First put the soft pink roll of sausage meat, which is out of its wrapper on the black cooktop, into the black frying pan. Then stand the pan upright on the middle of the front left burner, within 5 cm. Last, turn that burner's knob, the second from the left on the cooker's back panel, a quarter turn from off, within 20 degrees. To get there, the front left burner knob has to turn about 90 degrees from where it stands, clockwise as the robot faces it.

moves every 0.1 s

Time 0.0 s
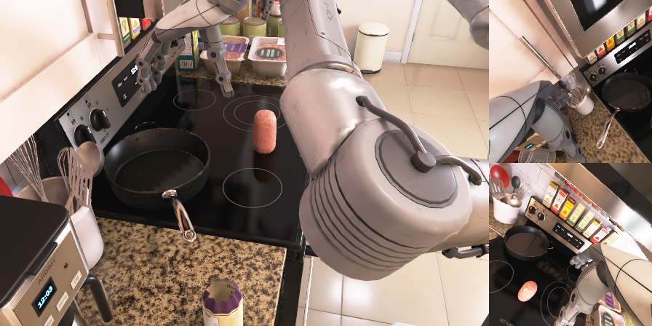C538 R528592518500600500402500521104t509490633i525612635m507613635r489613631e628573550 L479576398500600500598500479103t509510633i525388635m507387635r489387631e528557311

R501499498 L501499498
R500503500498500501500
R499511503495500501500
R498520506490499501500
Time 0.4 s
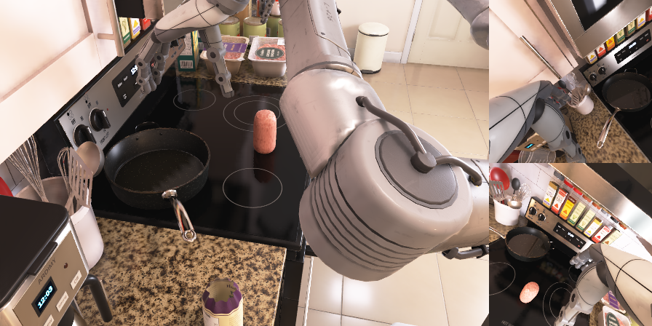C538 R527595518499600495402501521104t509490633i525612635m507613635r489613631e629574550 L479576398500600500598500479103t509510633i525388635m507387635r489387631e528557311

R497529508486498502500
R496536511484498503500
R495541513482499504500
R494543513480499504500
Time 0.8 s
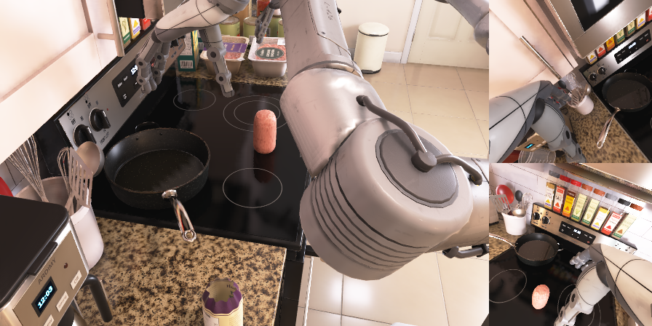C538 R524611523496595469402502518104t509490633i525612635m506613635r489613631e637579551 L479576398500600500598500479103t509510633i525388635m507387635r489387631e528557311

R493545512479499504500
R493546512479499504500
R494547513479499504500
R494546513480498504500
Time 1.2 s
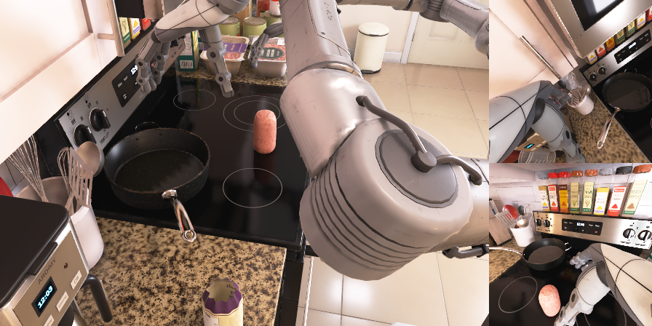C538 R521631527493580441401502514104t509490633i525612635m506613635r489613631e639593551 L479576398500600500598500479103t509510633i525388635m507387635r489387631e528557311

R493546511480498504500
R493549505481499503500
R493551498481499503500
R494547491484499503500
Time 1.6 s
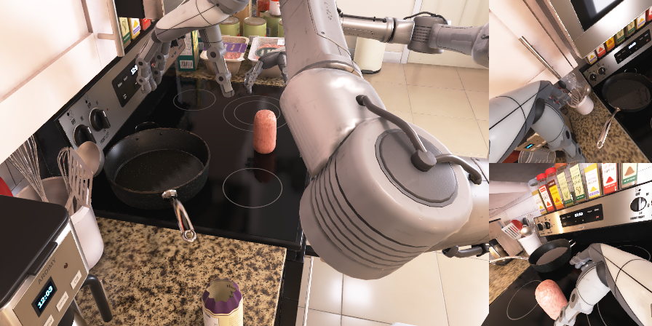C538 R517652528491559420401500511104t509490633i525612635m506613635r489613631e633616546 L479576398500600500598500479103t509510633i525388635m507387635r489387631e528557311

R496541484488499502500
R498529483493500501500
R500519485496500501500e494515492 L502499498
R501510490498500500500
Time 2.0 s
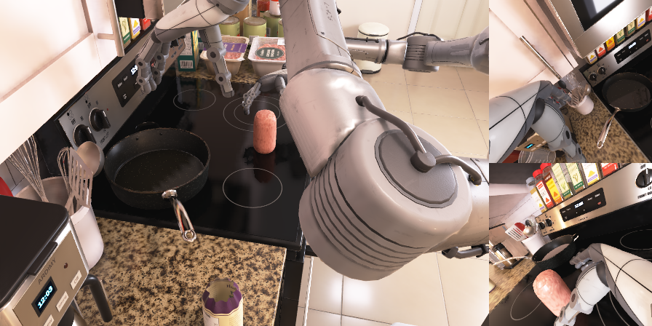C538 R516664522491550414401500511104t509490633i525612635m506613635r489613631e631628541 L479576398500600500598500479103t509510633i525388635m507387635r489387631e528557311

R501504495
hold
hold
hold
hold
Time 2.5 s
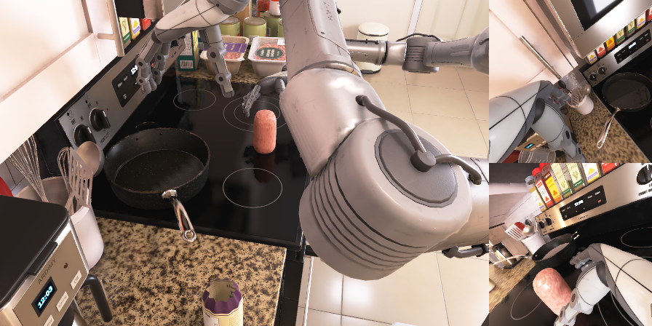C538 R516664522491550414401500511104t509490633i525612635m506613635r489613631e630629541 L479576398500600500598500479103t509510633i525388635m507387635r489387631e528557311

R501498498
R502497498
R502497498
hold
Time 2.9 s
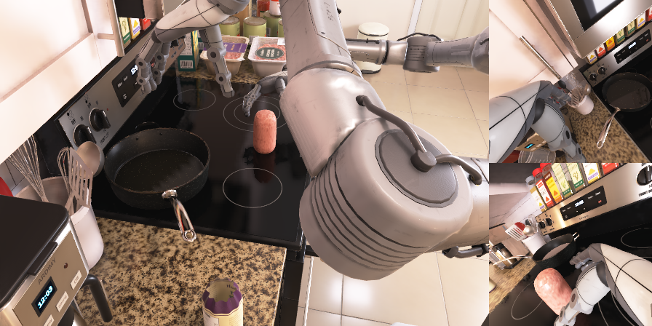C538 R516664521491550414401500511104t509490633i525612635m506613635r489613631e631629541 L479576398500600500598500479103t509510633i525388635m507387635r489387631e528557311

hold
R500503492t500501500i500499500m500499500r500499500
R499507484t501504501i500495501m500495500r500495500
R499510478t501508501i500492501m500492500r500492500
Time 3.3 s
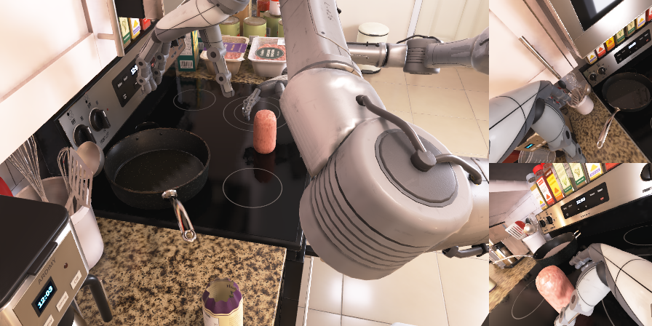C538 R516666517491550414401500511101t509492634i525609636m506610635r489610631e631630540 L479576398500600500598500479103t509510633i525388635m507387635r489387631e528557311

R499512475t502510500i500490500m500490500r500490500
R499512476t502511500i500490500m500489500r500489500
R499510479t502509500i500491499m500489500r500489500
R500507483t502509500i500491500m500489500r500489500
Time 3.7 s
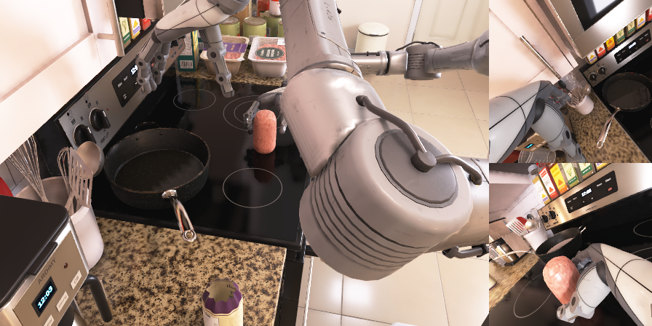C538 R515671508491550414401500511075t511505634i525596635m506596635r489596631e631634538 L479576398500600500598500479103t509510633i525388635m507387635r489387631e528557311

R500505487t502510500i500490500m500489500r500489500
R501503492t502511500i500489500m500489500r500489500
Rt502510500i500489500m500488500r500489500
Rt502510500i500489500m500488500r500490500
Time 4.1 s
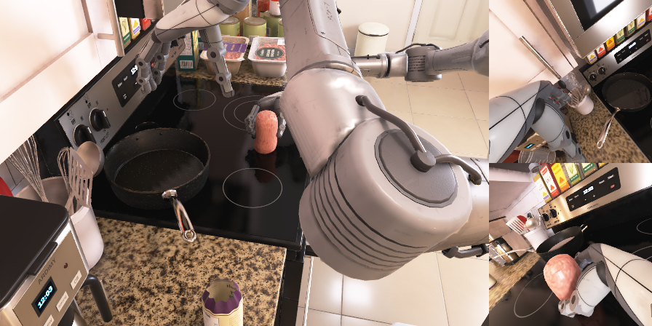C538 R515673506491550414401500511055t512514634i525585636m507585636r489585632e631635538 L479576398500600500598500479103t509510633i525388635m507387635r489387631e528556311

Rt501505500i500495500m500495500r500495500
Rt500498500i500494500m500494500r500495500
Rt500504499i500496499m500498499r500493500
Rt501512499i499493499m500495499
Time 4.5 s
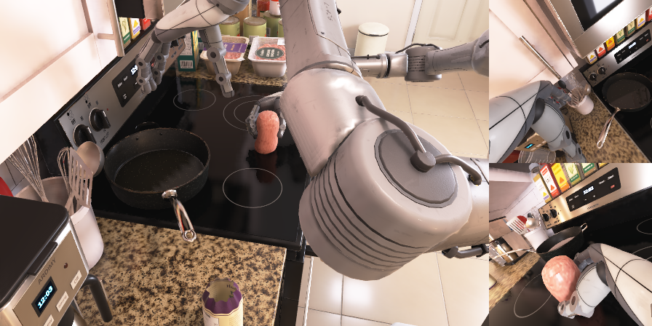C538 R515673506491550414401500511054t512511634i525581636m507582636r489581632e631635538 L479576398500600500598500479103t509510633i525388635m507387635r489387631e528557311

Rt502521498i499490498m500494498
Rt502521497i499490498r500496499
R501498498500500500500t501519497i499490498m499493498
R501490498t501517497i499490498m499493499
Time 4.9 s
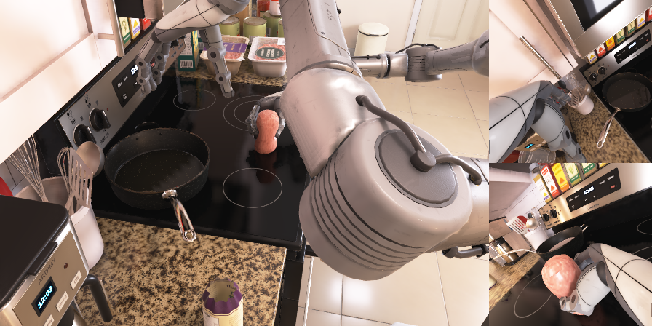C538 R515673506491550414401500511043t514520633i525577635m507580635r489580632e632635538 L479576398500600500598500479103t509510633i525388635m507387635r489387631e528557311

R500480498501500500500t501516497e498486508
R499467498504499500500t501516497m500494499
R497457497506499500500t501516498i500491499m500494499
R495455496508499500500t501516498
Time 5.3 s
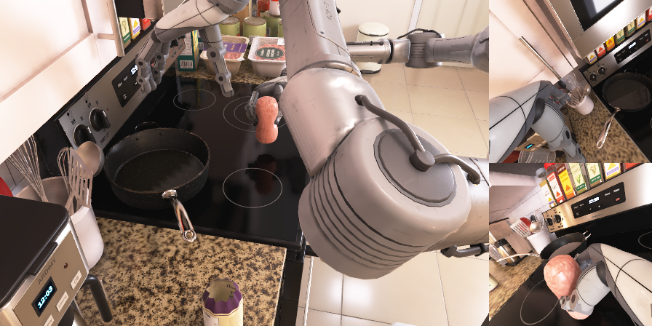C538 R514661505491554417400499510039t514521633i525575635m506578635r489579632e632626542 L479576398500600500598500479103t509510633i525388635m507387635r489387631e528557311

R494458495510499500500t501516498m500494499
R495466495508499500500t501515497m500493499
R497476496506499500500t501512498m500494499
R499487498t500509499i499495499m500495499
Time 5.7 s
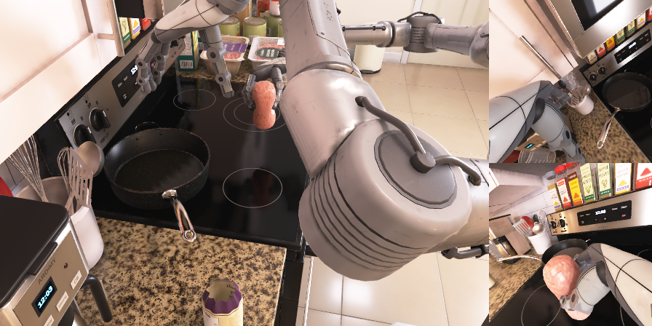C538 R511648504493564423400499508037t514522634i525574635m506576635r489578631e629615546 L479576398500600500598500479103t509510633i525388635m507387635r489387631e528557311

Rt500507499i499496499m500496499r500499500
Rt500505499i500497499
Rm500497499
Rt501506500i500497500
Rt501508499
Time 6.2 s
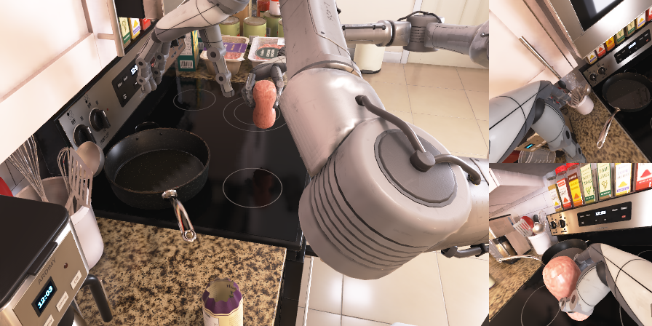C538 R511647504493564424400498508042t513517634i525575635m506576636r489578632e629615546 L479576398500600500598500479103t509510633i525388635m507387635r489387631e528557311

R497497497502500501500t501513499i499494499m500495499r500498499
R489497493506499501500t501513499
R480497488510499500500t501512499
R470498483514498500500t501509499i500496499m500496499
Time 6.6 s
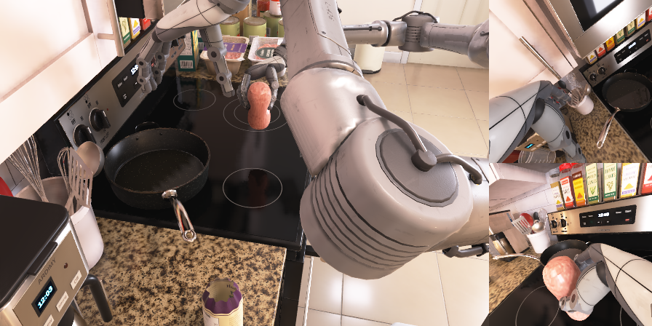C538 R506647502493570429400497507041t513518635i525574635m506576636r489578631e624614546 L479576398500600500598500479103t509510633i525388635m507387635r489387631e528557311

R463497479518498500500t501508499i500497499m500497499r499500500
R460496477520498500500t501507499
R459496476521498501500t501507499i500498499
R458496476521498501500t501508499i500497499
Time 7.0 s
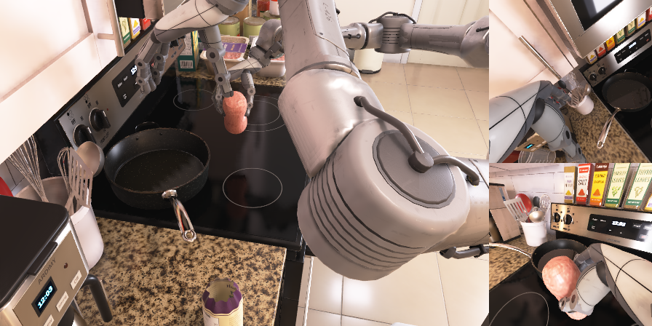C538 R489648494496587450400497502043t513516634i525575635m506576636r488578631e604613539 L478576398500600500598500479103t509510633i525388635m507387635r489387631e528557311

R458496476521498501500t501511499i500495499m500496499r501500500
R458497475521498501500t501514498i499493499m500495499r501499500
R458498475521498501500t501515498
R458498475522498501500t501514498
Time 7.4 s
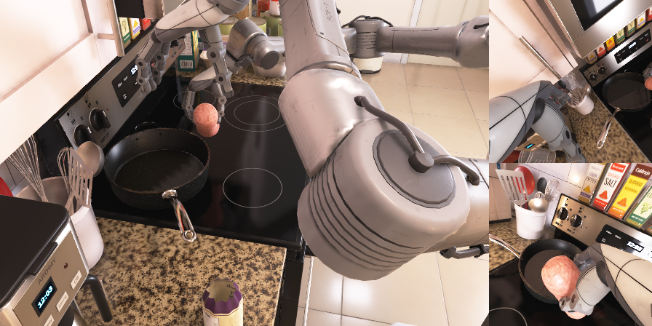C538 R471649485497597478400496497041t513518634i525574635m506576636r489578631e582611526 L479576398500600500598500479103t509510633i525388635m507387635r489387631e528557311

R458498475522498501500t501511499i500495499m500496499
R459499475521497501500t501508499i500496499
R461503476521497501500t501507500i500497500m500497499
R463511478521498502500t501506500
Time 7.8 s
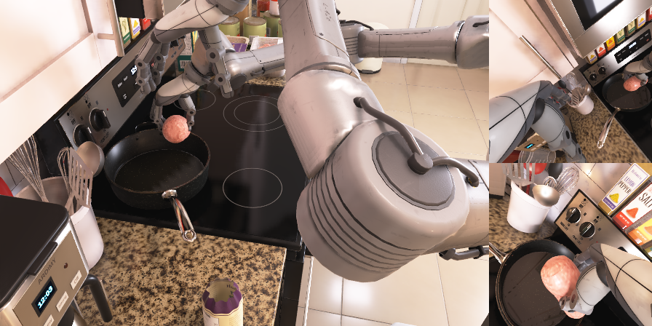C538 R452650476498600508400498492041t513518634i525575636m506576636r489578631e562606506 L479576398500600500598500479103t509510633i525388635m507387635r489387631e528556311

R470522481521498502500i500497500e470500444
R480537486519498502500t501506499e479510449
R490544492516498501500e488519456
R498544496511498501500e495522467
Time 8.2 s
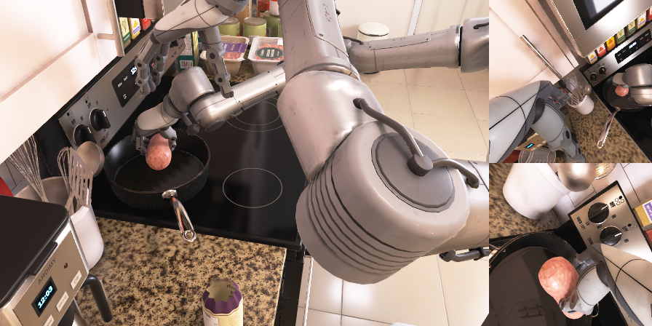C538 R442665471496594534401500489044t513516635i525576636m506577636r489577631e553609486 L478576398500600500598500479103t509510633i525388635m507387635r489387631e528556311

R502535499508498501500
R503525500505499501500i499497499
R504515500503500501500
R503505500
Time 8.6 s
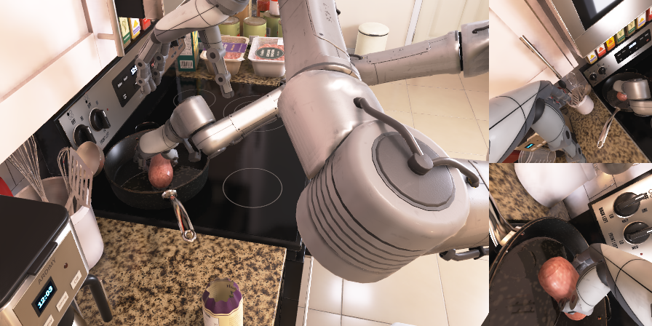C538 R441677471495591541401500488044t513516634i525576636m506577636r489577631e553615480 L479576398500600500598500479103t509510633i525388635m507387635r489387631e528556311

Rt501509499i500495499
Rt501511499i500494499m500495499
Rt501511499
Rt501511499
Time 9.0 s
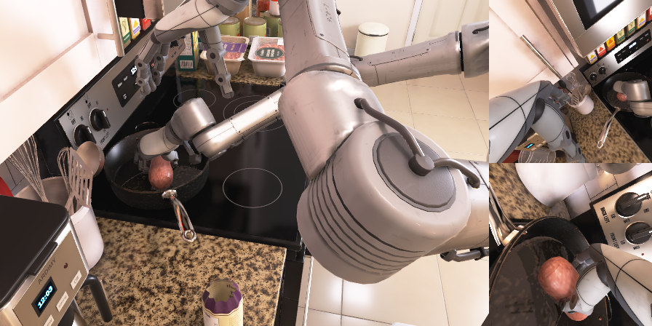C538 R441677471495591542401500488042t513517634i525575636m507576636r489577631e553616479 L479576398500600500598500479103t509510633i525388635m507387635r489387631e528556311

R503499501t501509499m500496499
Rt501507499i499499499m500499499r500502500
R503498500t500500499i499507500m500507500r500508501
R503497500t499494500i499514500m500514499r500513500
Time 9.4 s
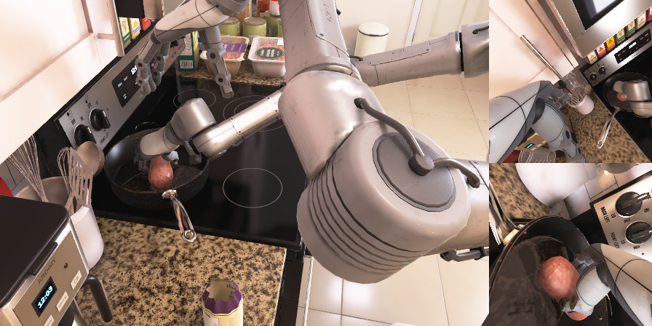C538 R441677471495591542401500488044t513517634i525577636m507577636r489578631e553616480 L479576398500600500598500479103t509510633i525388635m507387635r489387631e528556311

R502496500t499494500i500513500m500513499r500513500
R502496500t499494500i500511499m500510499
R503496500t500497500i500505500m500504500r500503500
R503490501499500500500i500501500
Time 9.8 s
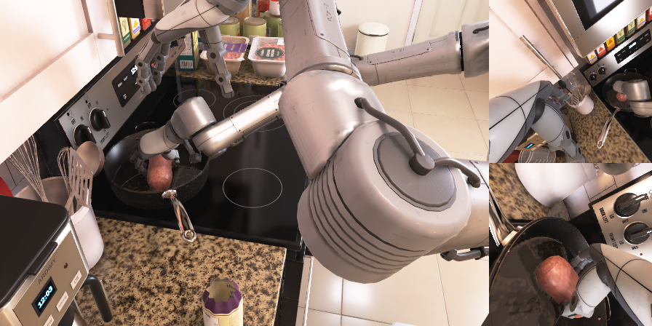C538 R441676471495591542401500488067t512510634i525593635m507593635r489592631e553615480 L479576398500600500598500479103t509510633i525388635m507387635r489387631e528556311

R502480501498501500500i500499500m500499500
R502467500495503500500t500501500
R504456501493504501500
R513459499489506501500e503483523
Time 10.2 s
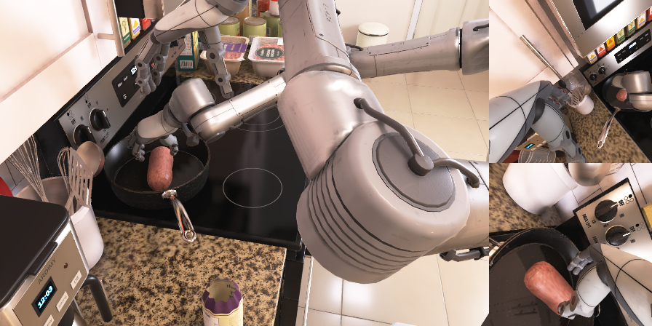C538 R442663471495593536400498491066t512510634i525592636m507592635r489592631e553610486 L479576398500600500598500479103t509510633i525388635m507387635r489387631e528556311

R523470497484508501500
R532485495481510501500
R537497495480510500500
R538503494480510500500
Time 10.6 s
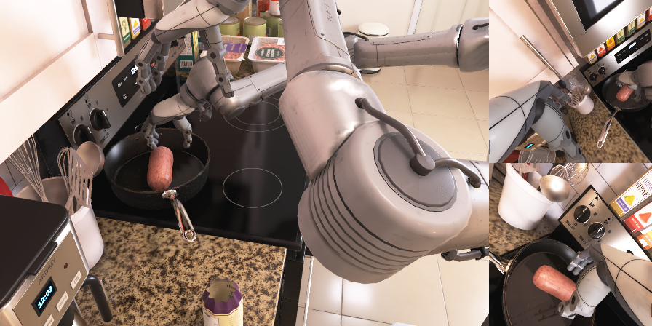C538 R454656468496599512400495505065t512510634i525592636m507592635r489592631e561611502 L479576398500600500598500479103t509510633i525388635m507387635r489387631e528556311

R538505493480511500500
R537505493481510500500
R534505494483509500500e526520520
R528505495486507500500e521516515
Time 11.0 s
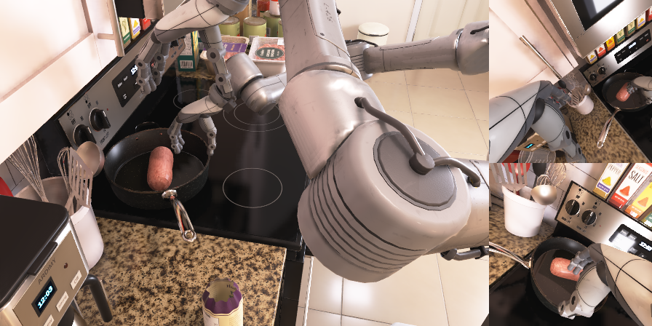C538 R469658464494599485402497521065t512510634i525592635m507592635r489592631e573621513 L479576398500600500598500479103t509510633i525388635m507387635r489387631e528557311

R521504496489505500500
R512502497493503500500
R505501498
hold
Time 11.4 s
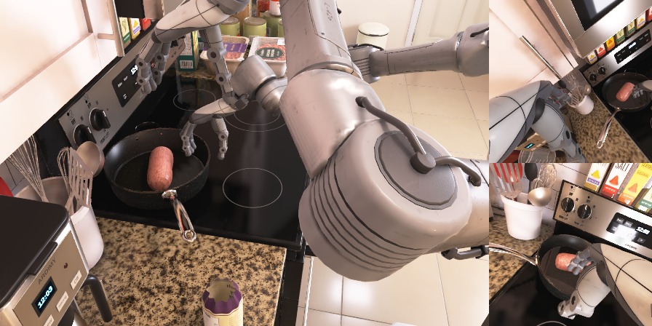C538 R474659463492597475404499526065t512510634i525592635m507592635r489592631e578625516 L479576398500600500598500479103t509510633i525388635m507387635r489387631e528557311

hold
hold
hold
R502499500
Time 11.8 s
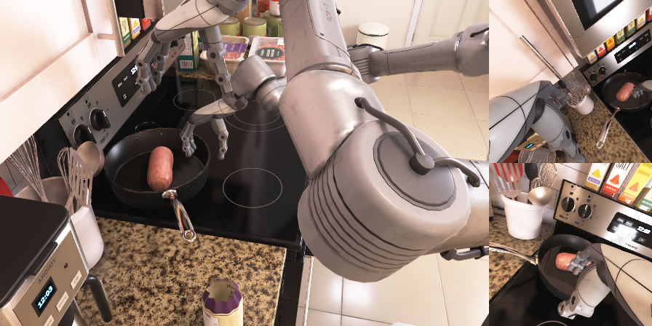C538 R474659463493597475404500526065t512510634i525592635m507592635r489592631e578625516 L479576398500600500598500479103t509510633i525388635m507387635r489387631e528557311

hold
hold
R502509500m500499500r500499500
R503518500t501503500i500496500m500496500r500496500
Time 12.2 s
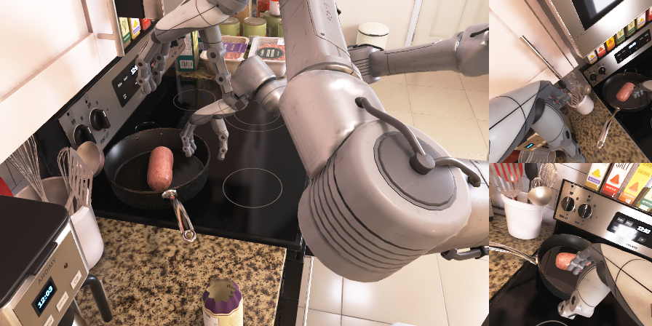C538 R474660463493597475403500526065t512510634i525592635m507592635r489592631e579626516 L479576398500600500598500479103t509510633i525388635m507387635r489387631e528557311

R503523499t501504500i500495500m500495500r500495500
R502524499t501504500m500495500r500495500
R502523499t501504500i500495500m500495500r500495500
R501518499t501504500i500495500m500495500r500495500
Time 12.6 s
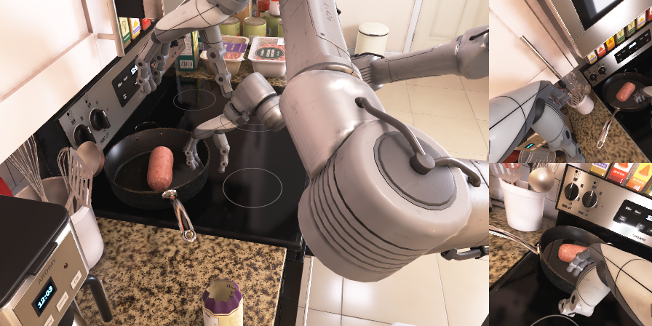C538 R475670463493597475403500526057t513514634i525587636m507587635r489587631e581631514 L479576398500600500598500479103t509510633i525388635m507387635r489387631e528557311

R501511500t501504500i500495500m500495500r500495500
Rt501504500i500495500m500495500r500495500
Rt501504500i500495500m500495500r500495500
Rt501504500i500495500m500495500r500495500
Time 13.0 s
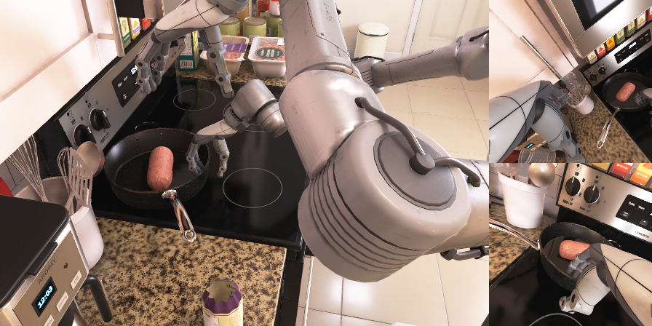C538 R475674463493597475403500526044t513519634i525580636m507579635r489580631e581633513 L479576398500600500598500479103t509510633i525388635m507387635r489387631e528557311

Rt501504500i500495500m500495500r500495500
Rt501504500i500495500m500495500r500495500
Rt501504500i500495500m500495500r500495500
Rt501504500i500495500m500495500r500495500
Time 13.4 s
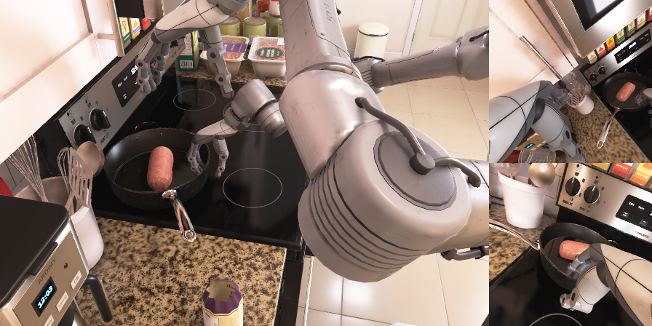C538 R475674463493597475403500526033t514524634i525574636m507573635r489574631e581633513 L479576398500600500598500479103t509510633i525388635m507387635r489387631e528557311

Rt501504500i500495500m500495500r500495500
Rt501504500i500494500m500495500r500495500
Rt501504500i500494500m500495500r500495500
Rt501504500i500494500m500495500r499500500
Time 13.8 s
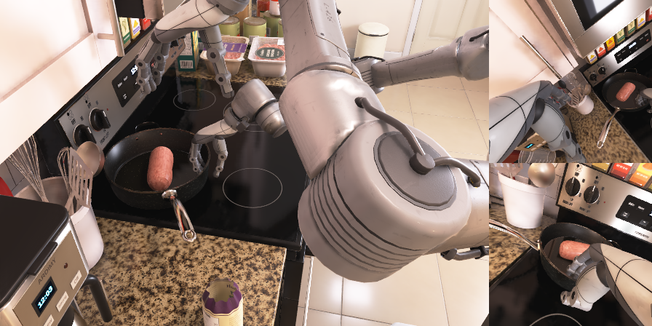C538 R475674463493597475403500526023t515528634i525568636m507567636r489569632e581633513 L479576398500600500598500479103t509510633i525388635m507387635r489387631e528557311

R502499499t501504500i500499499m500499499
R504499499t501504500i500500499m500500499
R510499498t501504500
R518499497t501504500i500499500e507501506
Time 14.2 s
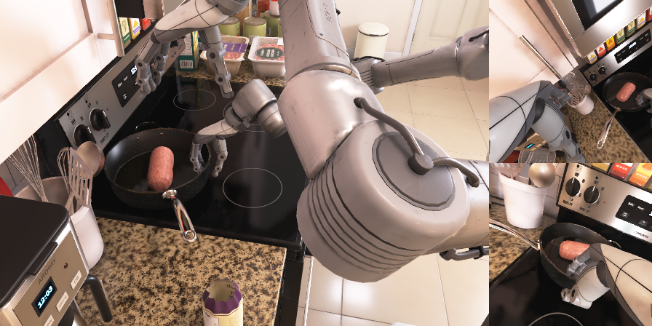C538 R476674463493597475403500526019t516533634i525568636m507568636r488571632e582633514 L478576398500600500598500479103t509510633i525388635m507387635r489387631e528557311

R526499496t501504500i500499500m500499500
R532499496t501504500
R536499495
R539500495t500503500
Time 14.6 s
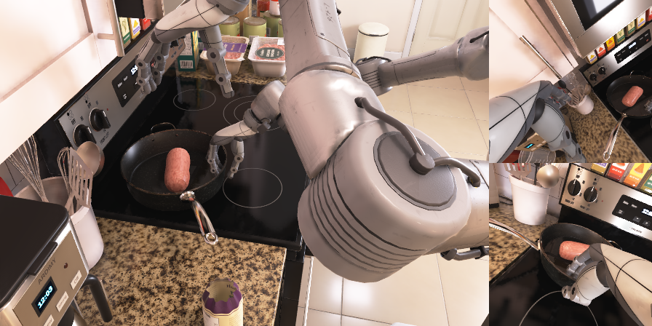C538 R488673461492597475404499526014t516538634i525569636m507568636r488571632e590636519 L479576398500600500598500479103t509510633i525388635m507387635r489387631e528557311

R541500493t500503500
R542500493e521504511
R542500493t500503500
R541500494t500503500
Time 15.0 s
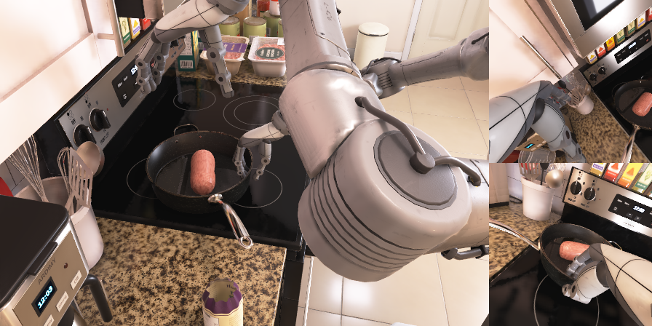C538 R506674458492597475404499527011t517541634i525569636m507568636r488571632e600639524 L479576398500600500598500479103t509510633i525388635m507387635r489387631e528556311

R541499493
R541499494t500503500
R540500493t500503500e519503508
R539500494
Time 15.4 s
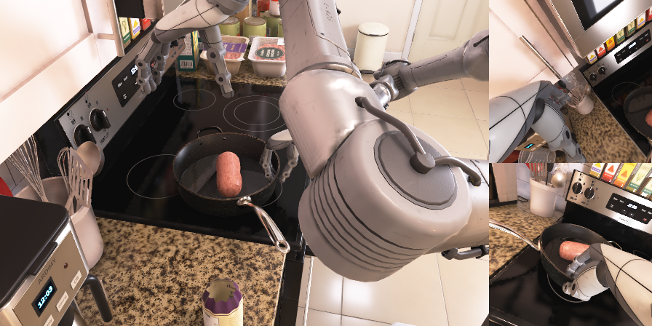C538 R523673456492596475404499526008t517544634i525569636m507568636r488571632e611642527 L479576398500600500598500479103t509510633i525388635m507387635r489387631e528557311

R534500494t500501499i499496499m500498499r500498499
R529500495t500506497i499493498m500496498
R522500496t501513495i499490497m499494498r500497499
R517499497t501515493i499489496m499494497
